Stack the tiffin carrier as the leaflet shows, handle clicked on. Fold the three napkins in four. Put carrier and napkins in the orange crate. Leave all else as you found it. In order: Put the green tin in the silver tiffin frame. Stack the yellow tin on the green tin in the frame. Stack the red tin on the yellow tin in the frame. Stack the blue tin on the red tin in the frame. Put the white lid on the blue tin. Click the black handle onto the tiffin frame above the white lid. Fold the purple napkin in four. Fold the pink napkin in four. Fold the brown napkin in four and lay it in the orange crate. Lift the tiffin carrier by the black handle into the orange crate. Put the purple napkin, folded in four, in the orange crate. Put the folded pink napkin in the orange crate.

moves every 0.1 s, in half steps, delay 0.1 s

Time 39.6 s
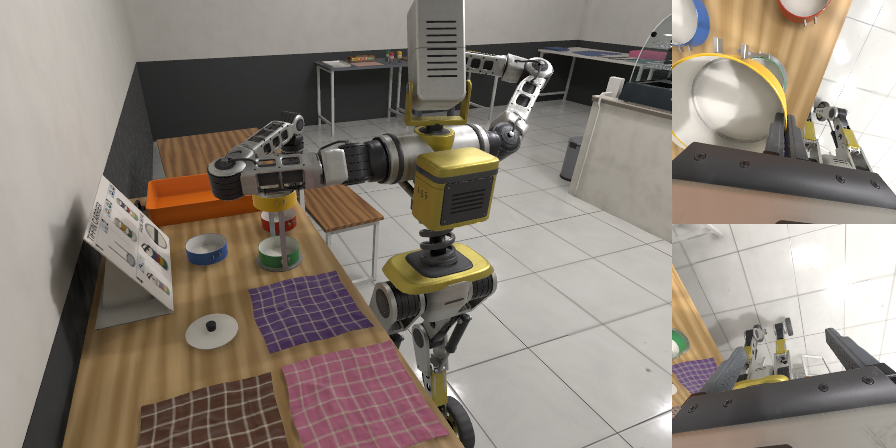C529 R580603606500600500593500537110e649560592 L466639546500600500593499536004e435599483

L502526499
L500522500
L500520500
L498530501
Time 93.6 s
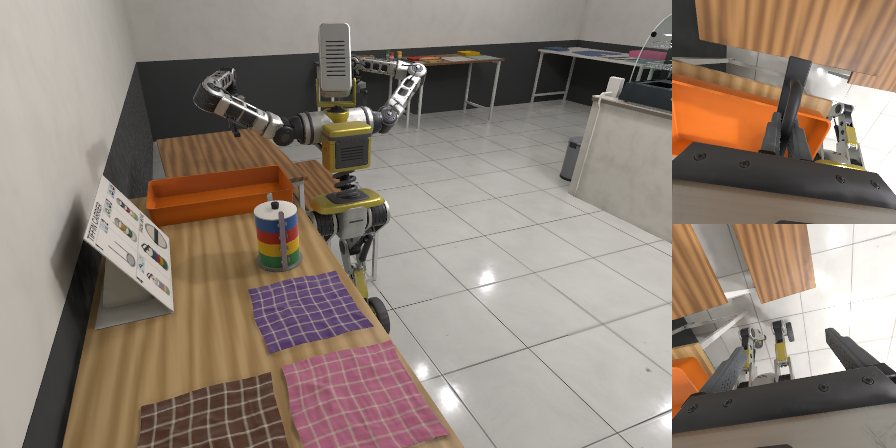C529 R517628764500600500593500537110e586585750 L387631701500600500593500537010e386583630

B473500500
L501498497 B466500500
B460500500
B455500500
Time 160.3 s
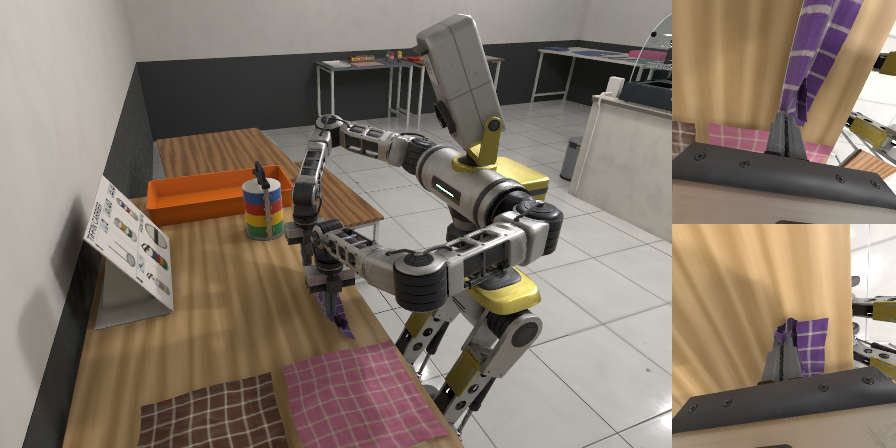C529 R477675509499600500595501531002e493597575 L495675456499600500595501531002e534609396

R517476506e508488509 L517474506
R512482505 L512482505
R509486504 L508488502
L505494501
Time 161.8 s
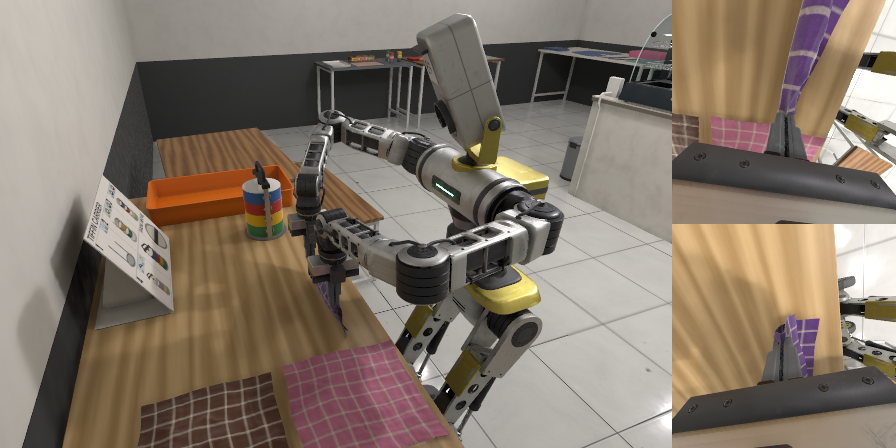C529 R478670509500600500595500531002e494595576 L495670456500600500595500531002e534606395

R466520490 L468520489
R467522491 L468522489
R469524490 L469524490
R472524491 L470524492
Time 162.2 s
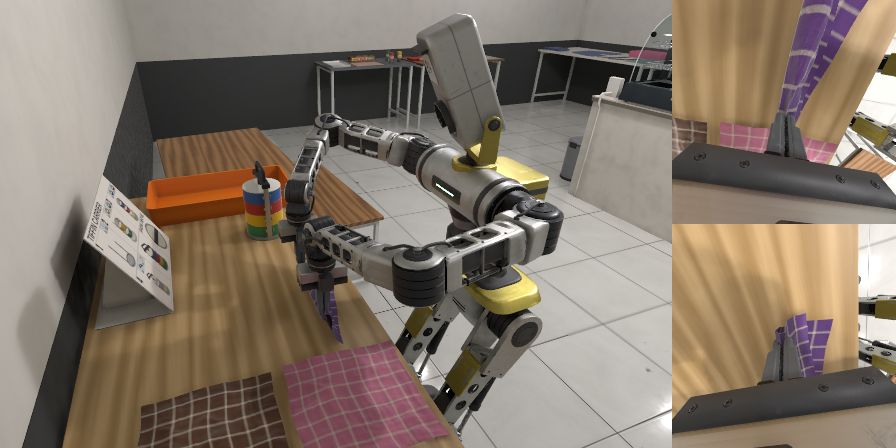C529 R472674507500600500595500531002e491597572 L489674454500600500595500531002e533608397

R472526491 L472526491
R472526491 L472526491
R472528491 L474528492
R473528490 L474528492
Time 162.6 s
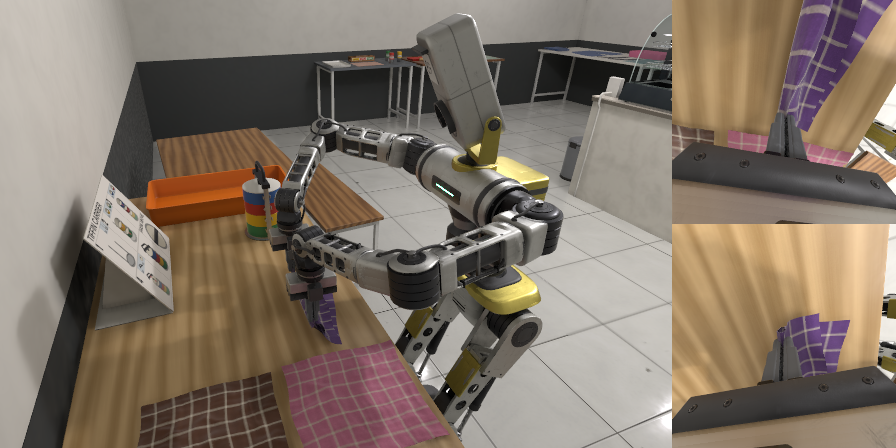C529 R465680505500600500595500531002e489600568 L483679452500600500595500531002e531612400

R474528492 L473530490
R474528492 L473530493
R473528493e491512477 L473528493
R474528492e492512479 L474528492
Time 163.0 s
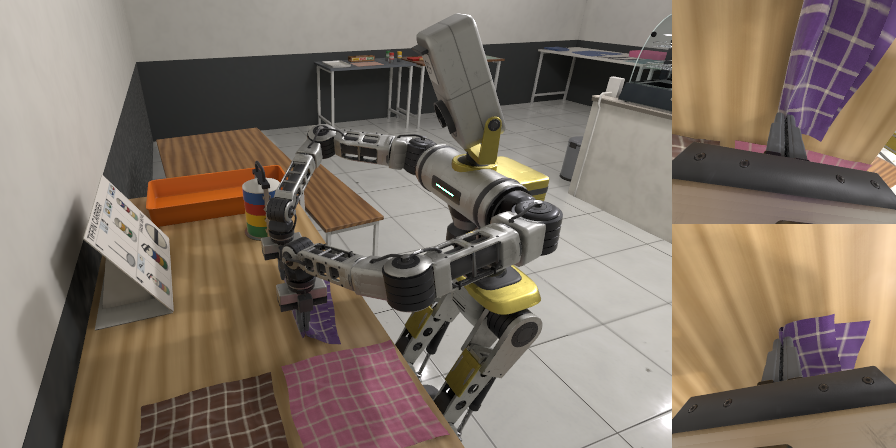C529 R460686503500600500595500531002e487603564 L477686450500600500595500531002e530616403

R477526492e494514482 L479524491
R483522494e495512484 L483520494
R489516497e496508489 L489518497
R495512499 L495514499
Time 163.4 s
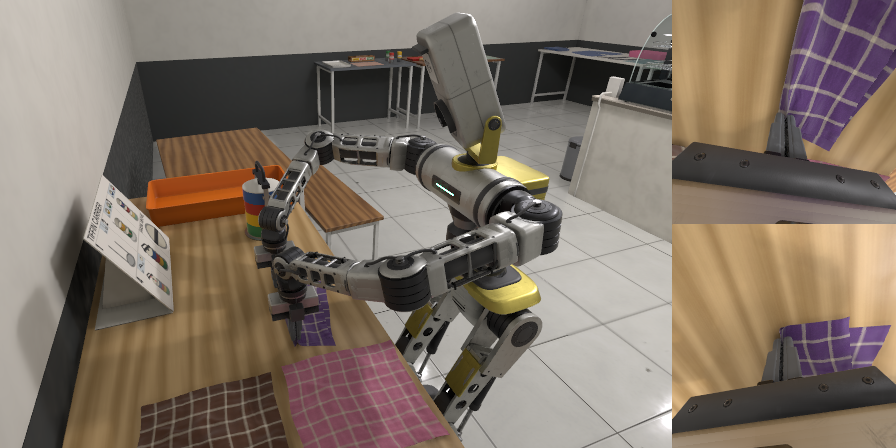C529 R455691501500600500595500531002e486606559 L473690448500600500595500531002e529619407

hold
hold
hold
R497502499500500496510 L495502499500500500510
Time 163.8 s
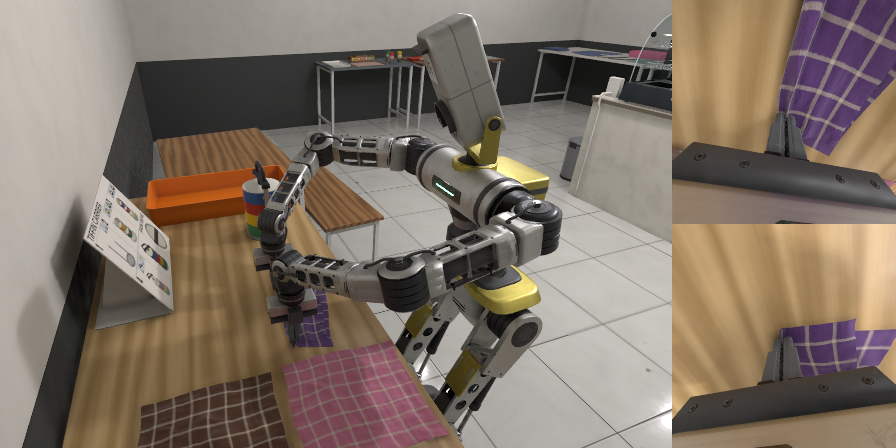C529 R454693501500600500595500531002e485606558 L472692448500600500595500531002e529620408

R495502499501500495517 L492502498500500500516
R492502498 L492502498
R491500496500500500508 L492502498500500500508
R489500497 L489502497
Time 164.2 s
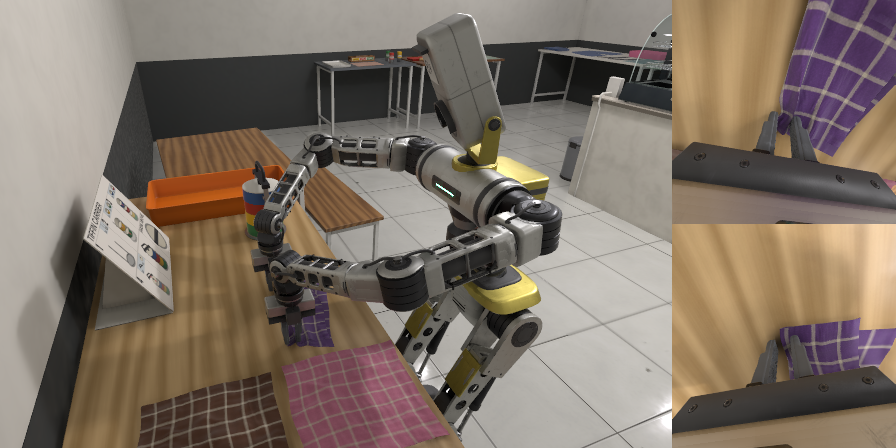C529 R454693501502600501595498531019e485607557 L471692448500600500595500531018e528620408

R489500497498500501508 L489502497500500500508
R489500497 L491502496
R491500496499500503500 L492500498
R494490497 L495492499
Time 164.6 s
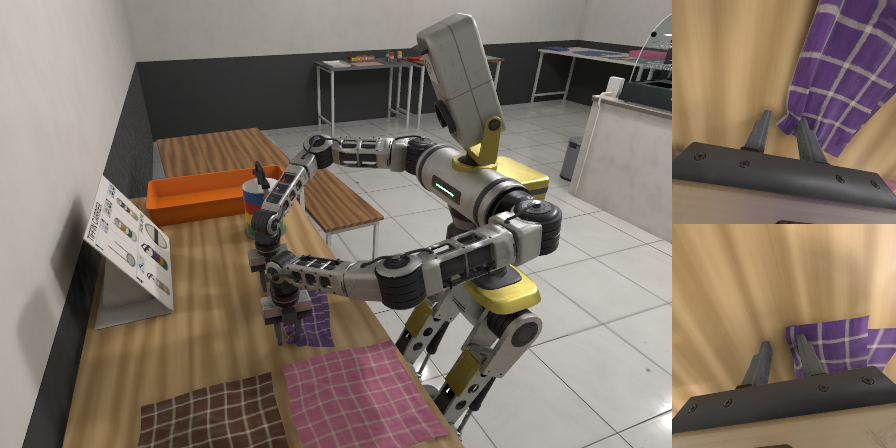C529 R451693500502600500595498531035e485608556 L468692447500600500595500531034e528620410

R497478499499500503500 L497480499
R497466499 L500466500
R500462500 L500460500e498472492
R500460500 L500460500
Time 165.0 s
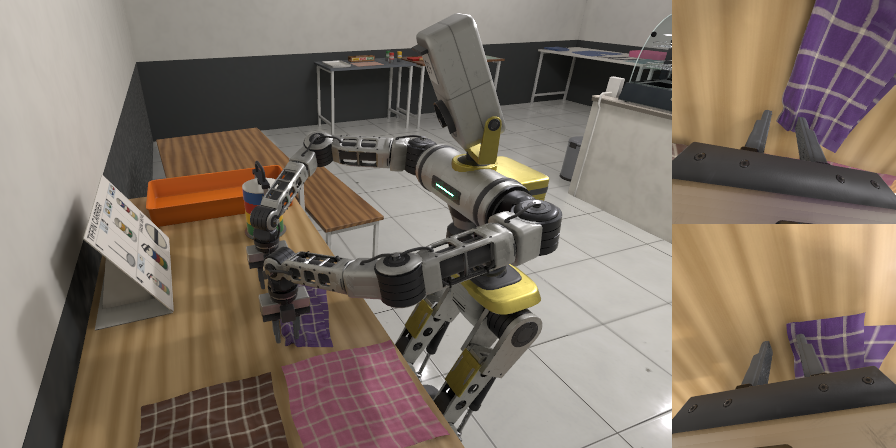C529 R450688500500600500595500531035e485606557 L468689447500600500595500531034e528618410

R500464500 L499464498
R500478500 L499478498
L500492500
hold
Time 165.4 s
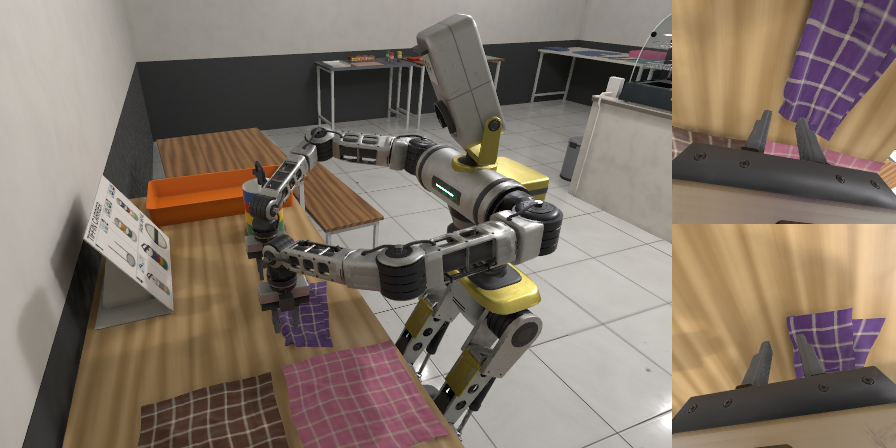C529 R450681500500600500595500531035e486602558 L468681447500600500595500531034e527614408

hold
R508500502 L504500500
R518502503500502500500 L511502498500502500500
R528502505500506500500 L517502497500506500500
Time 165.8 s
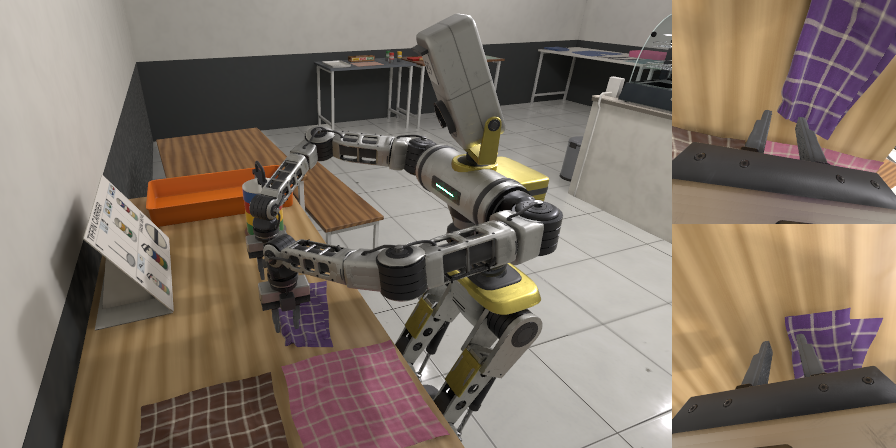C529 R451681500500600500595500531035e486602559 L468681447500600500595500530034e528614408

R536502507500508500500 L524502498500508500503
R546500508500508500500 L530502496500510500500
R554502510500510500500e509486523 L535502496500512500500
R559502510500510500500 L538502494500512500500
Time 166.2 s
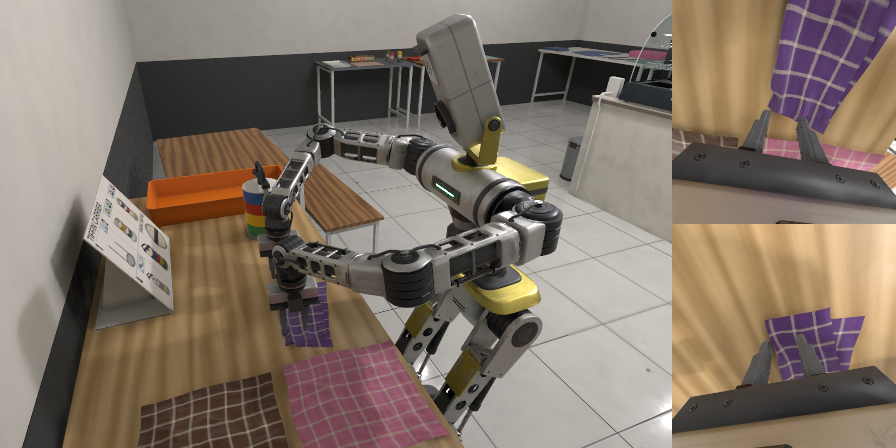C529 R459682501500600500597500526035e487601563 L473682446500600500597500525037e529614403

R560502512500510500503 L538504494500512500500
R559502510500512500500 L539504496501512497500
R559504510500512500500 L537506497501512497500
R559508510500510500500 L535512496500510500500
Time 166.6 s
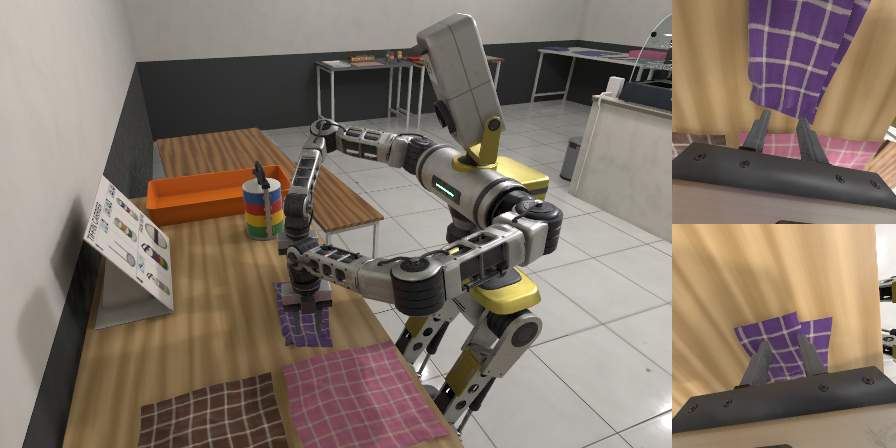C529 R473682504499600500599501517038e489599568 L482682445500600500599500516037e533613397

R554512510500508500500 L530520496500506500500
R543520507501506497500 L522522499
R533526504 L515520498e502502496
R523524503 L511518498
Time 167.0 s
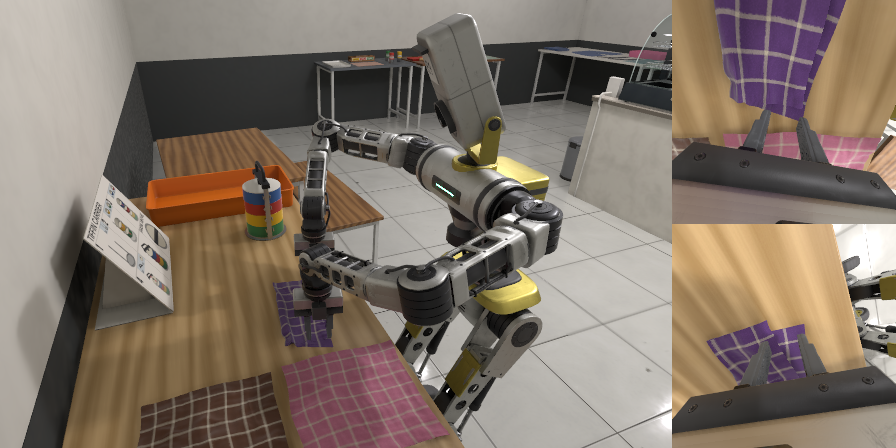C529 R482685506500600500599501512038e490601571 L487686445500600500599500512037e535615394

R513518502 L507512500
R507510500 L504506500
hold
hold
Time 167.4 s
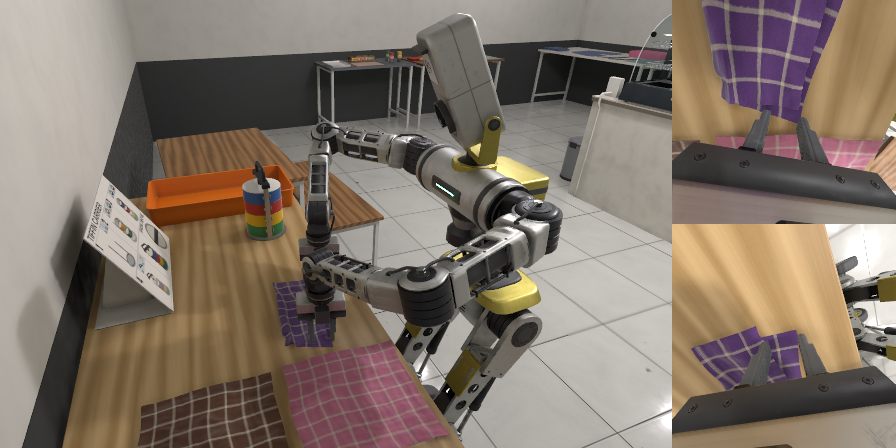C529 R486689506500600500599500512038e490602571 L489689445500600500599500512037e536615393

hold
R496508498 L498510501
R494518497 L499518503
R495520499 L501520502
R498516501 L500514500
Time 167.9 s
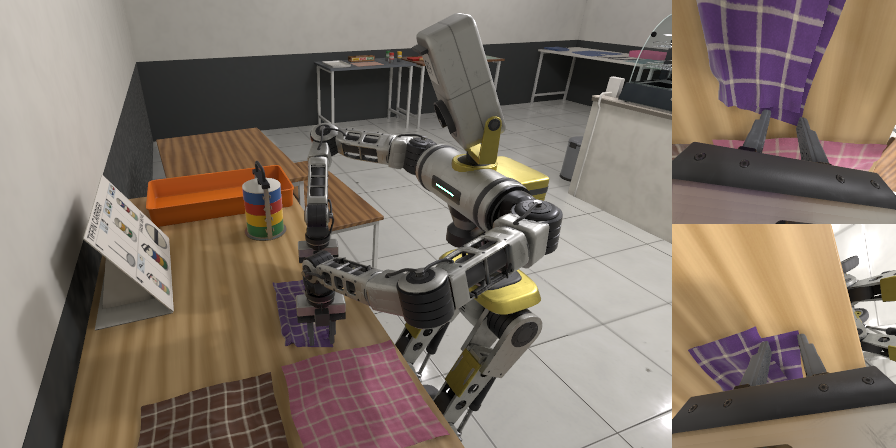C529 R485691506500600500599500512038e490603570 L489691445500600500599500512037e536616393

R500510500 L500510500
R500506500 L500506500
hold
hold
R500504500500500500494 L500504500500500500495
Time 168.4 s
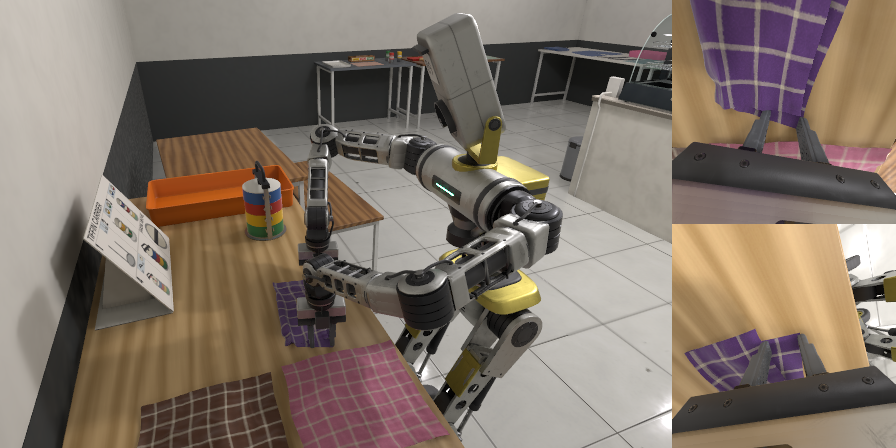C529 R485693506500600500599500512038e489604570 L489693445500600500599500512037e536617394

hold
hold
hold
R500504500499500498495 L500504500500500500494
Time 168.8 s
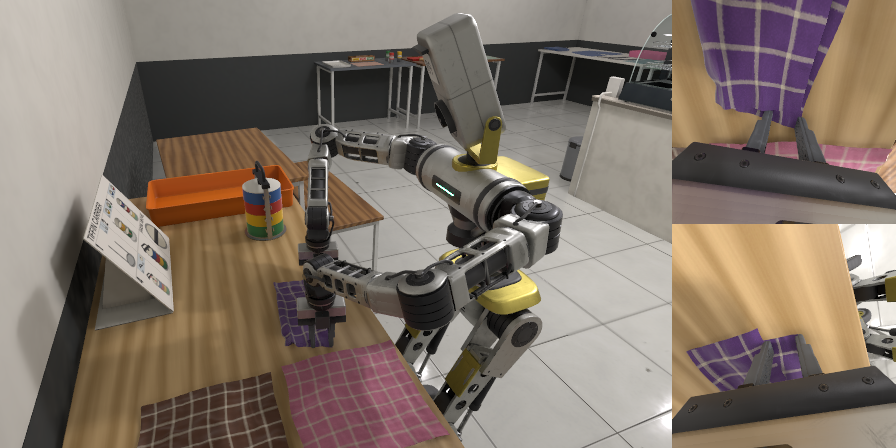C529 R485693506499600500599501512032e489604570 L489693445500600500599500512032e536617394

hold
hold
R501504502502500499500
R501504502502500499494 L500504500499500498495
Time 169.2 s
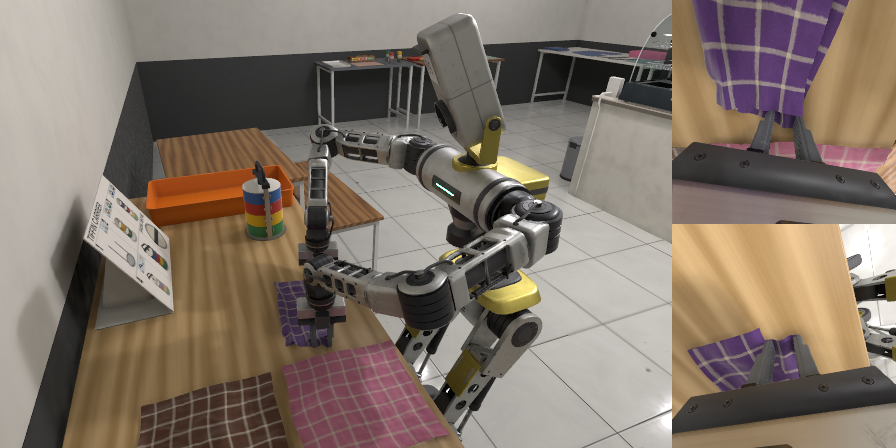C529 R485693506499600499599501512027e490605570 L489693445499600500599501512027e536618394

hold
hold
hold
R503504501499500498495 L502504499500500500494
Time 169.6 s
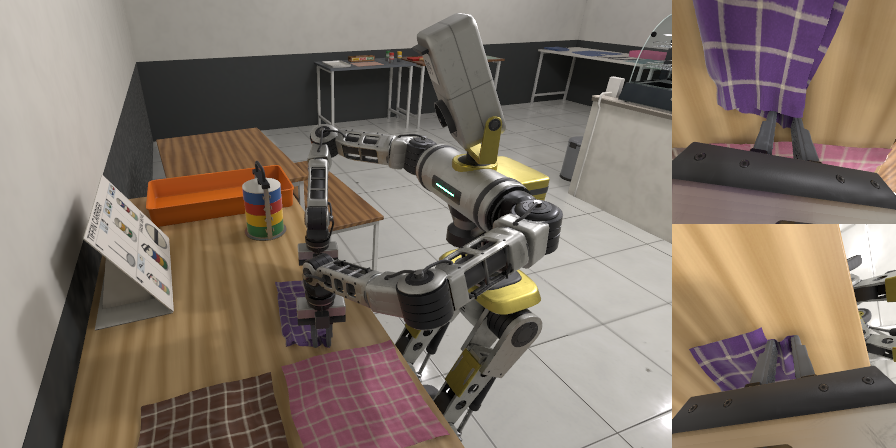C529 R485693506499600500599501512021e489604570 L489693445500600500599500512022e536617394

hold
hold
R501504502502500499500
R501504502502500499494 L500504500502500499495
hold
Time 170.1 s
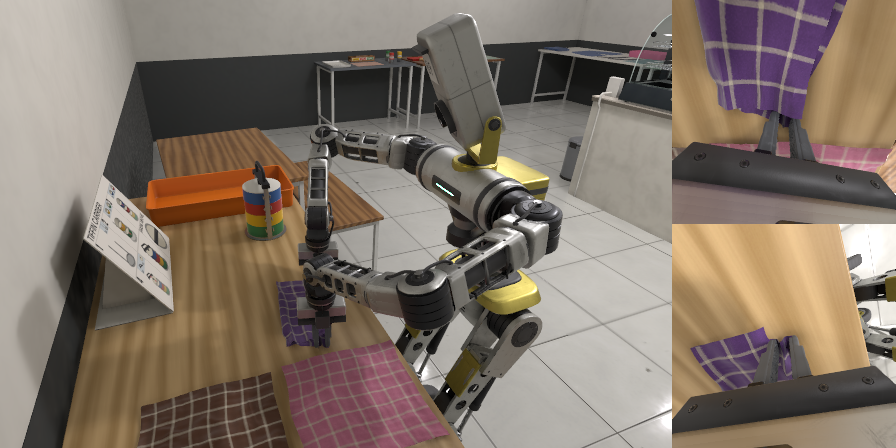C529 R485693506499600499599501512016e490605570 L489693445500600500599500512016e536617394

hold
hold
R503504501499500498497 L499504498499500498497
L499504498500500500504
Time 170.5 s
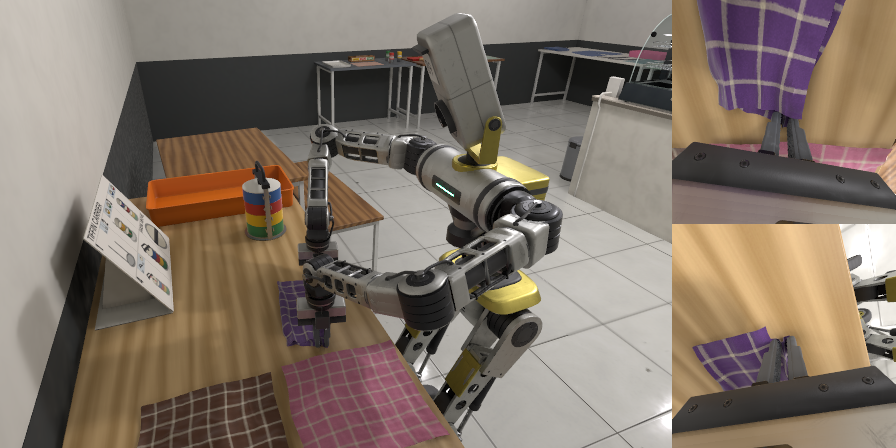C529 R484693506499600500599501512005e489604570 L489693445500600500599500512006e536618394

hold
R503504501502500499500 L502504499
hold
R501504502502500499495 L502504499499500498495
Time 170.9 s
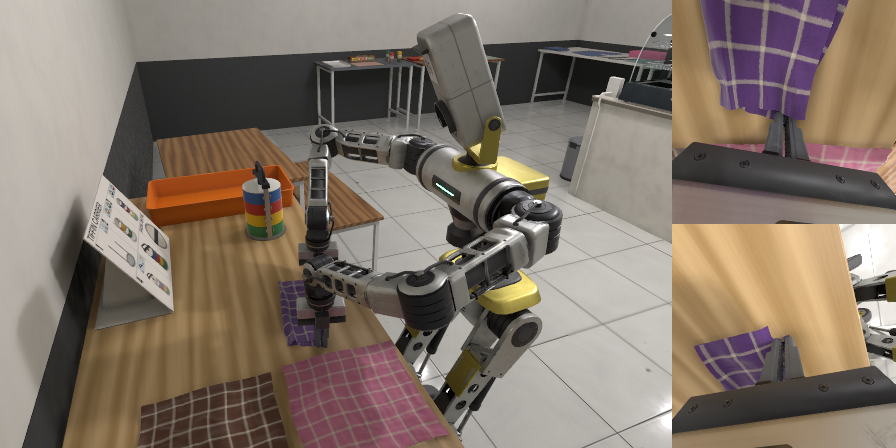C529 R485693506499600500599501512005e490605570 L489693445500600501599500512005e536618394

hold
hold
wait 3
R500494500 L500496500
R498484501e501484502 L500486500
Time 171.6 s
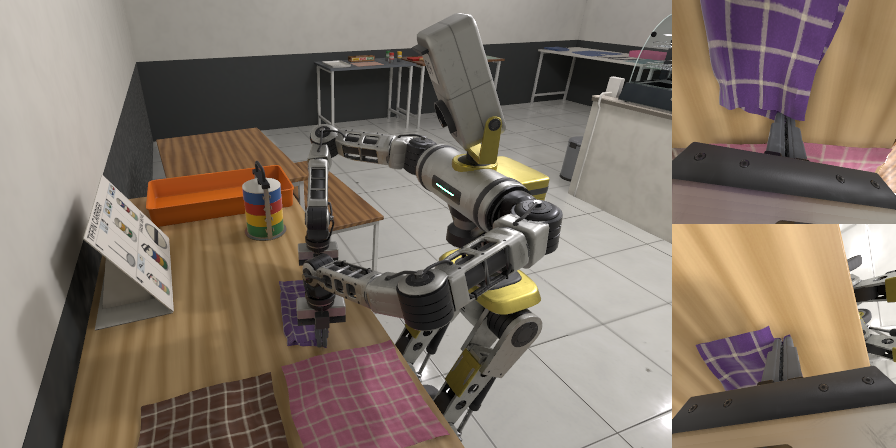C529 R485693506499600500599501512002e489604570 L489693445500600500599500512002e536618394

R496472500499502498500 L500474500
R496462500 L499464498
R492450502500502500500 L496454500500502500500
R489442502 L496446500
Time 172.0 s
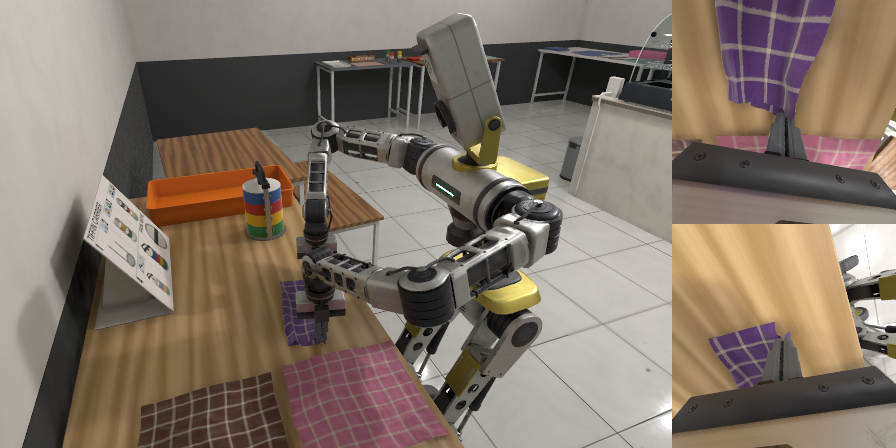C529 R484687506500600500599500511002e490601571 L489688445500600500599500512002e536615393

R482432501 L494436501
R474426499500496500500 L491430501e497458499
R467424498500494500500 L486428499500496500500
R462426499500492500500e506468499 L481428499500492500500
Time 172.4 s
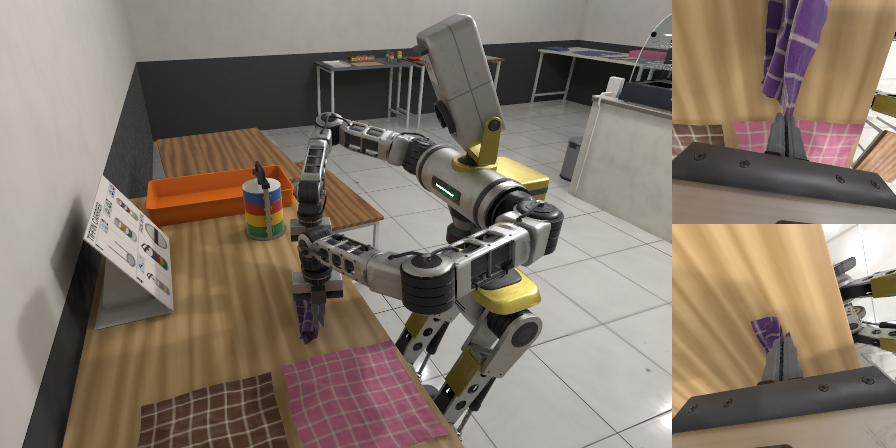C529 R479671506500600500599500513002e492596574 L487673445500600500599500511002e536608392

R458428499500492500500 L479428500500490500500
R457430497500490500500 L478430501500490500500
R454432497500490500500 L474432499500490500500
R450434494501490502500 L473432497500490500500
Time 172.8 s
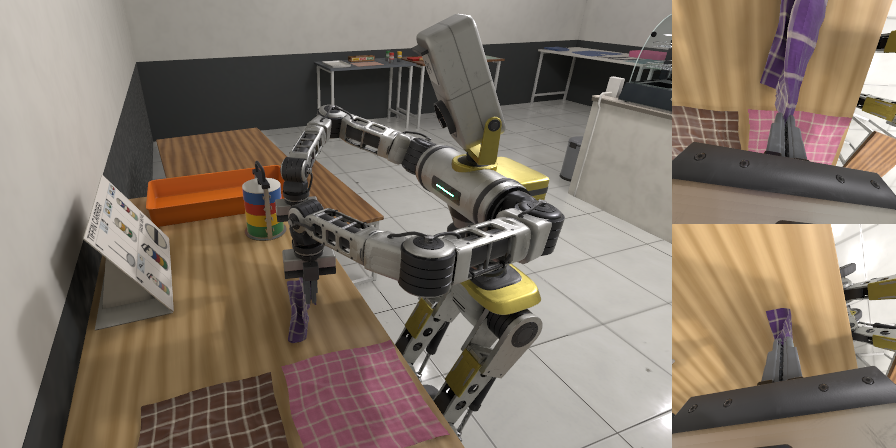C529 R471656505500600499598500519002e493590574 L483657445500600500598500518002e535601394

R448436493501490502500 L468432497500490500500
R445440493500490500500 L465434495500490500500
R440442493500490500500 L462438494500490500500
R438446489503490501500 L457440493498488501500
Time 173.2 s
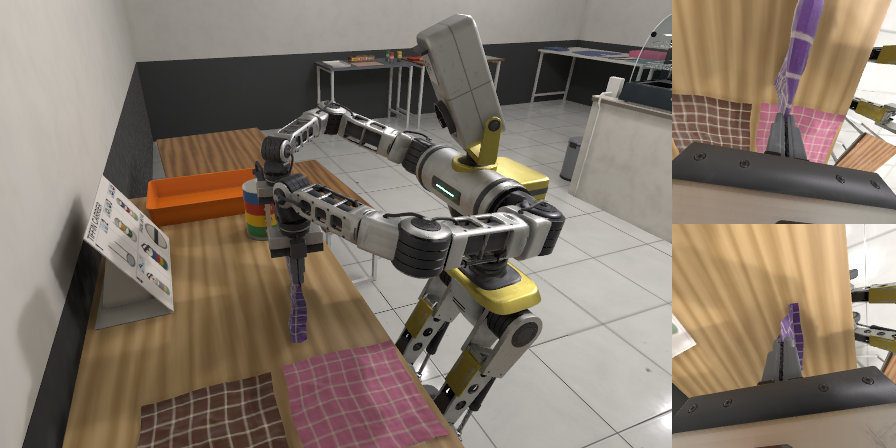C529 R459642504500600499597500526002e492586569 L476643444500600501597500525002e533595399

R437448490503490501500e490478455 L454442492498488501500e485466546
R437450490500490500500e491480452 L453446490500488500500
R438462489498492501500 L452460489500492500500
R442478487501494502500 L453478486498494501500
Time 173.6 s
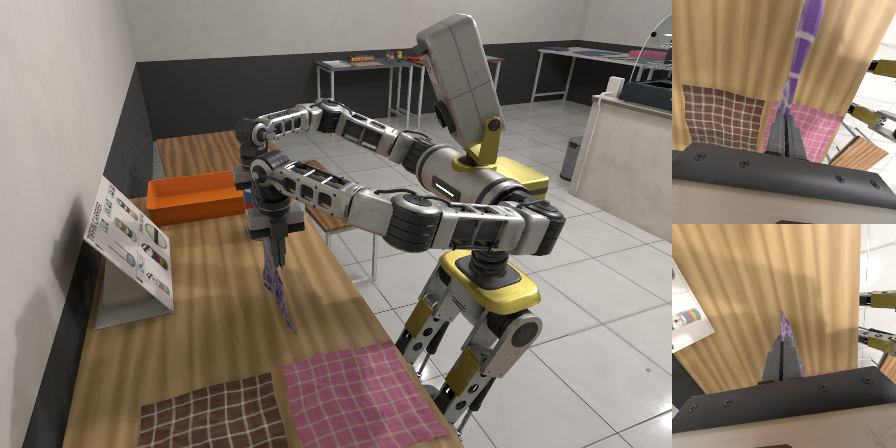C529 R448632502501600500595499532002e490582560 L467632443500600501595500532002e529589408

R450494485 L456494484
R457502486 L463502484
R469504490 L471506487
R478504494 L479504491
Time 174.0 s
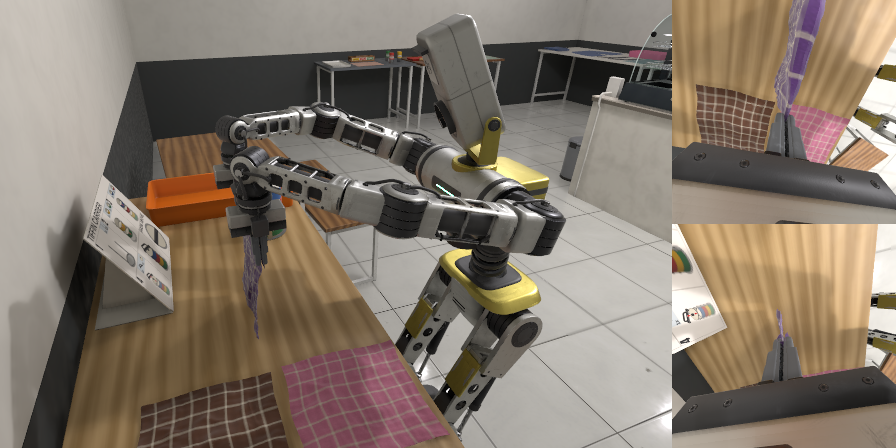C529 R437630498500600500594500535002e488582549 L458629440500600500594500535002e526589419

R489502497 L490502494
hold
R498500501 L499500498
hold
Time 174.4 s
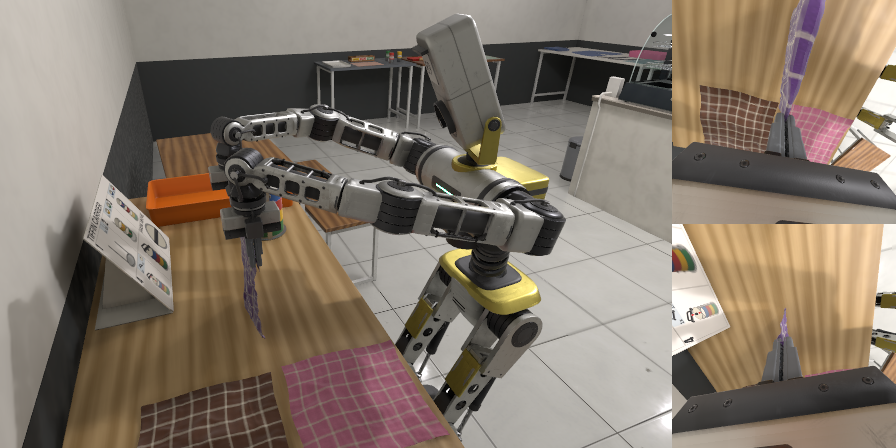C529 R434630497500600500594500535002e487583546 L455630439500600500594500535002e525589424

hold
hold
hold
hold
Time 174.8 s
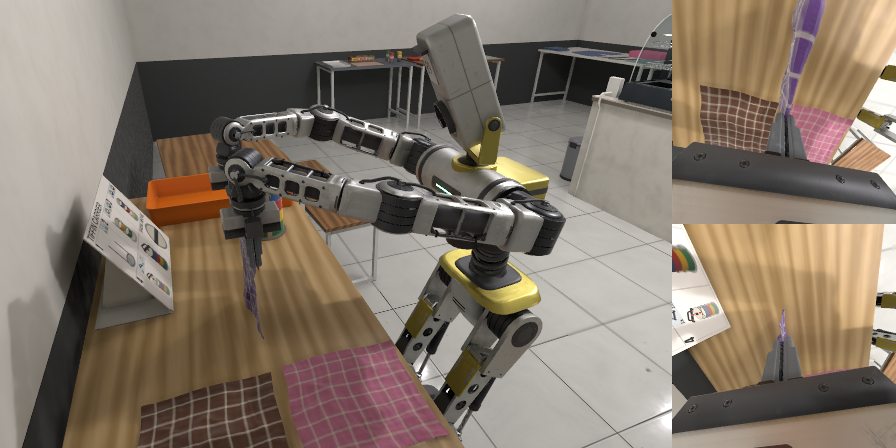C529 R434630497500600500594500535002e487583546 L455630439500600500594500535002e525589425

hold
hold
hold
hold
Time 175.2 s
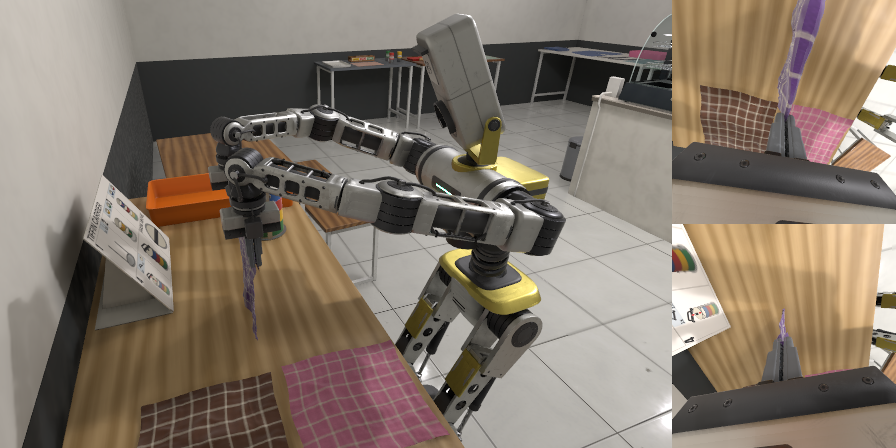C529 R434630497500600500594500535002e487583546 L455630439500600500594500535002e525589425

hold
hold
hold
hold
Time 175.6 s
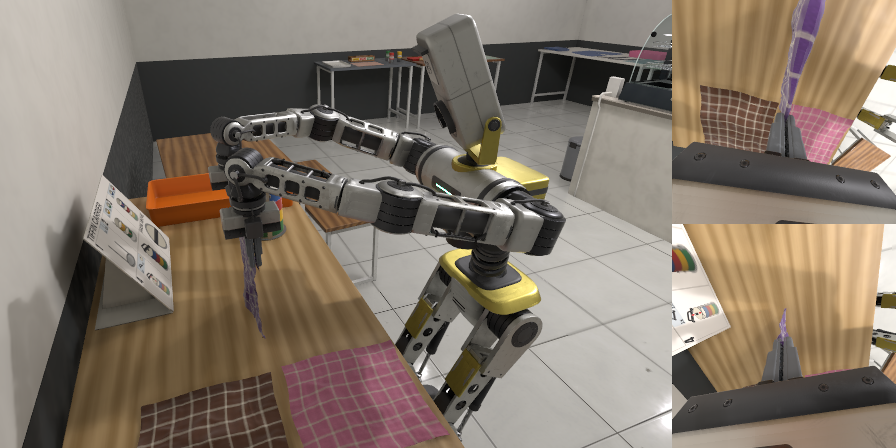C529 R434630497500600500594500535002e487583546 L455630439500600500594500535002e525589425

R505504504 L504506500
R507510505 L508510502
R513516506 L514516504
R518522508 L521522504
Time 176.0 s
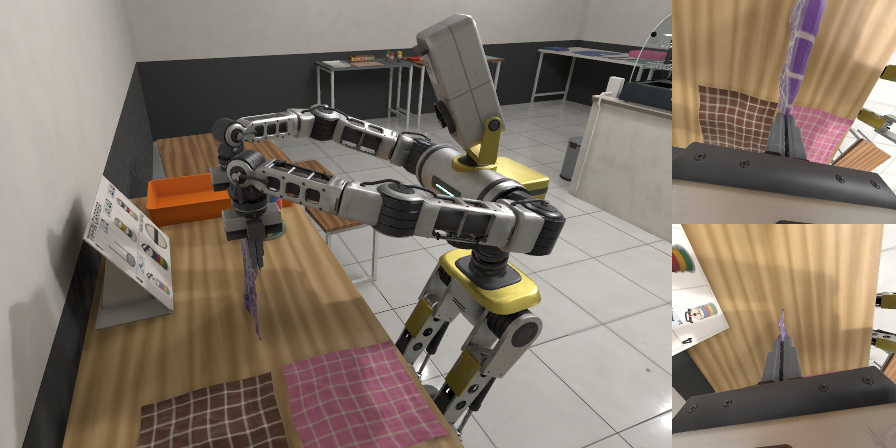C529 R435631498500600500594500535002e487584547 L456631439500600500594500535002e525590422

R525528511 L526528506
R529532513 L530532508
R534538515 L537538511e512510454
R540542516 L542544513e514514453
